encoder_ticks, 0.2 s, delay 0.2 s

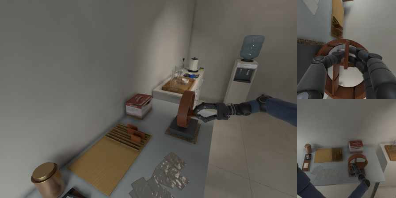R joints -36 20 68 89 -57 21 26, 291 -882 207, 97 -6 -23, 23 -8 97, 4, tips 0 -14 176, 15 14 177, -15 13 178. Torso joints 913. Base. Camera 509 -146 657, 11 -89 -45, -99 -12 0
1637,2275,2823,3058,1399,2283,2341,4,0,-14,176,15,14,177,-15,13,178,913,0,0,2048

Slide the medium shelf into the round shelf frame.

1644,2270,2824,3056,1407,2295,2329,0,0,3,169,15,2,173,-15,-2,172,913,0,0,2048
